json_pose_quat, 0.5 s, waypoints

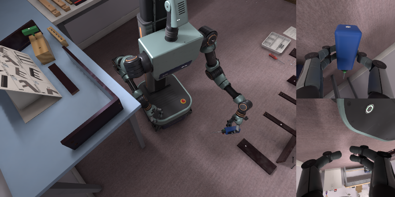R 221 -163 344, 47 36 -81, -49 87 10, 17, tips 0 -18 129, 12 17 131, -12 17 131. L 547 280 291, 31 -36 -88, 85 -30 43, 35, tips 0 27 145, 12 -25 146, -12 -25 146. Base. Camera 636 -402 1513, -46 18 -87, 46 89 -6
{"right": {"position": [0.221, -0.163, 0.344], "rotation": [0.283, -0.227, 0.923, 0.125], "gripper": 0.017, "thumb": [0.000, -0.018, 0.129], "index": [0.012, 0.017, 0.131], "middle": [-0.012, 0.017, 0.131]}, "left": {"position": [0.547, 0.280, 0.291], "rotation": [0.245, 0.807, 0.537, 0.031], "gripper": 0.035, "thumb": [0.000, 0.027, 0.145], "index": [0.012, -0.025, 0.146], "middle": [-0.012, -0.025, 0.146]}, "base": [0.000, 0.000, 0.000]}

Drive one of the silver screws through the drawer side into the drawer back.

{"right": {"position": [0.221, -0.164, 0.297], "rotation": [0.283, -0.227, 0.924, 0.124], "thumb": [0.000, -0.017, 0.129]}, "left": {"position": [0.546, 0.280, 0.245], "rotation": [0.246, 0.807, 0.537, 0.031], "gripper": 0.020, "thumb": [0.000, -0.012, 0.127], "index": [0.012, 0.007, 0.132], "middle": [-0.012, 0.007, 0.132]}}
